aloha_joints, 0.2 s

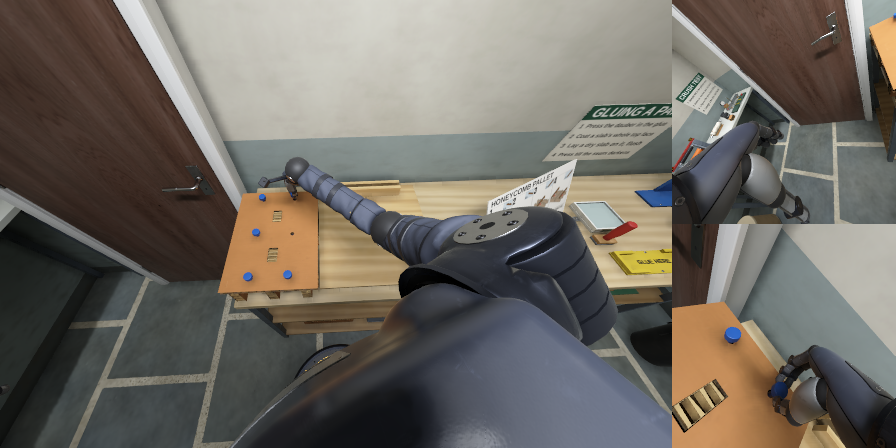R joints 34 19 -24 70 9 -64 33, 666 -269 132, 0 -1 -100, 97 -25 0, 17, tips 14 31 124, 23 63 125, 6 63 125, -10 43 56, -22 41 51. L joints 41 108 -66 131 54 -33 49, 380 420 299, 0 0 -100, -100 0 0, 96, tips 15 12 123, 21 -106 124, 4 -106 125, -13 -107 122, -28 -104 102. Torso joints 916. Base. Head -38 55. Camera 107 -44 766, 45 -35 -82, -61 -79 0
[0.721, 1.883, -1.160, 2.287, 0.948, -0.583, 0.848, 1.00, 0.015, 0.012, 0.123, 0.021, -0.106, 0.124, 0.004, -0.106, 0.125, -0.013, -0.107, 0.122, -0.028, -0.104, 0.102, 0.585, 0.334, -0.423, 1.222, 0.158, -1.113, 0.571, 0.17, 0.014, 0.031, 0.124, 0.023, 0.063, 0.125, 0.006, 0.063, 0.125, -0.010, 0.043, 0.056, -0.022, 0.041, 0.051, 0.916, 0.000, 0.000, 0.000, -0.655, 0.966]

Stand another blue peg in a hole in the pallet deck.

[0.721, 1.880, -1.158, 2.286, 0.949, -0.587, 0.847, 1.00, 0.015, 0.012, 0.123, 0.021, -0.106, 0.124, 0.004, -0.106, 0.125, -0.013, -0.107, 0.122, -0.028, -0.104, 0.102, 0.581, 0.325, -0.426, 1.188, 0.150, -1.078, 0.574, 0.02, 0.016, 0.051, 0.116, 0.022, 0.051, 0.121, 0.006, 0.052, 0.121, -0.010, 0.043, 0.055, -0.021, 0.041, 0.051, 0.916, 0.000, 0.000, 0.000, -0.655, 0.966]
